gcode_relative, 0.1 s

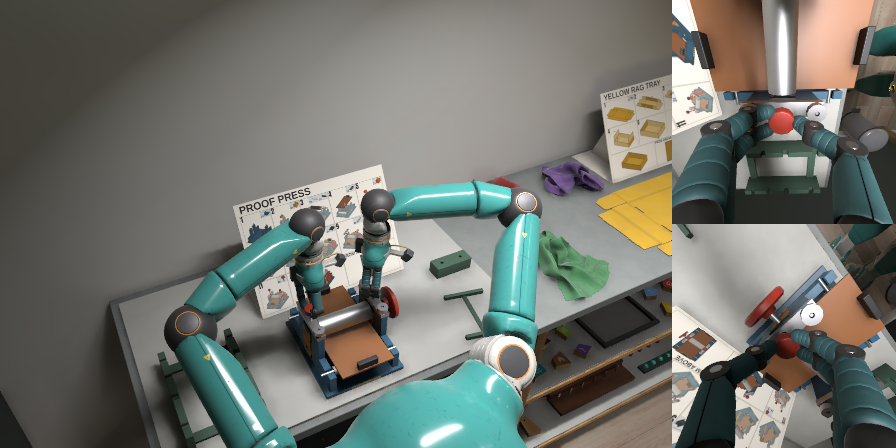R 427 -178 182, 0 -1 -100, -66 75 -1, 16, tips 0 -15 143, 12 15 145, -12 21 147. L 447 -19 184, 0 0 -100, -98 19 0, 18, tips 0 17 144, 12 -18 146, -12 -18 146. Base. Camera -371 443 1177, 65 -42 -63, -54 -84 0

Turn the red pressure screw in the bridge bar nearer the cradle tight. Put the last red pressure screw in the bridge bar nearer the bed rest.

T1 G91 G1 X-0.6 Y-0.1 Z-0.1 A0.1 B-0.2 C-12.4 S1.6
T1 M100 (thumb) 0.0 -9.1 5.7
T1 M100 (index) 0.0 6.1 3.0
T1 M100 (middle) 0.0 8.6 4.0
T2 G91 G1 X0.3 Y-0.1 Z0.0 A-0.1 B0.0 C-12.3 S3.2
T2 M100 (thumb) 0.0 9.8 5.4
T2 M100 (index) 0.0 -8.0 3.5
T2 M100 (middle) 0.0 -8.0 3.5
